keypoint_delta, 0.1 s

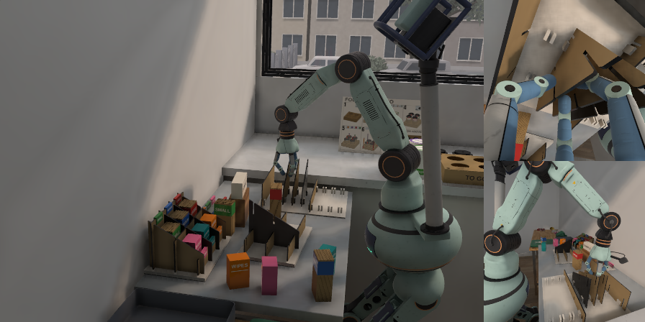R 200 637 1958, 7 100 -1, 97 -7 -23, 25, tips 0 -21 146, 18 10 146, -18 10 146. Base. Camera 750, 0 29 96, 100 -1 0

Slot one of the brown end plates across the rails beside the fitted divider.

R500500500504499499495500501t500502500i498499500m501499500
